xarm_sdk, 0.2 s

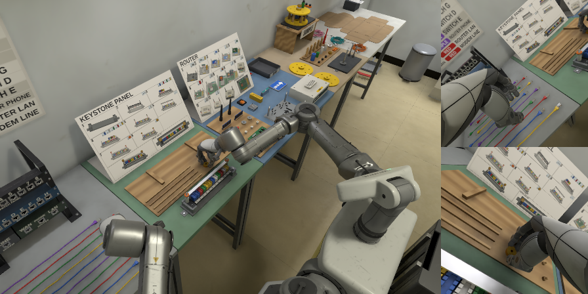R 685 -93 32, 1 0 -100, 100 0 1, 16, tips 16 33 134, 26 67 135, 7 65 134, -11 44 64. L 563 396 191, -1 0 -100, -98 20 1, 36, tips 14 -25 134, 26 -77 135, 7 -77 136, -11 -43 71. Base. Camera 122 562 995, 43 -57 -71, -77 -64 5
right.set_servo_cartesian([685.0, -93.2, 32.2, 179.6, 0.1, 90.2])
right.set_gripper_position(135)
right.move_thumb(15.8, 33.4, 133.6)
right.move_index(26.3, 66.7, 135.2)
right.move_middle(6.9, 65.4, 134.2)
right.move_ring(-10.5, 44.0, 64.2)
left.set_servo_cartesian([563.0, 396.3, 190.6, 179.7, -0.2, -101.8])
left.set_gripper_position(295)
left.move_thumb(14.3, -24.5, 134.4)
left.move_index(25.9, -76.6, 135.4)
left.move_middle(6.6, -76.8, 135.7)
left.move_ring(-10.8, -43.5, 71.2)
base.move(0.0, 0.0, 0.0)

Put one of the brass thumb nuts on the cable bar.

right.set_servo_cartesian([684.8, -91.9, 64.7, 179.8, 0.0, 90.2])
right.set_gripper_position(17)
right.move_thumb(17.3, 50.1, 128.1)
right.move_index(23.7, 56.7, 132.4)
right.move_middle(6.5, 58.7, 131.6)
right.move_ring(-10.5, 45.1, 61.1)
left.set_servo_cartesian([562.8, 396.3, 190.9, 179.7, -0.1, -101.8])
left.set_gripper_position(299)
left.move_thumb(14.7, -24.1, 134.5)
left.move_index(26.0, -76.8, 135.5)
left.move_middle(6.5, -76.9, 135.7)
left.move_ring(-10.8, -43.5, 71.3)
base.move(0.1, 0.0, 0.0)
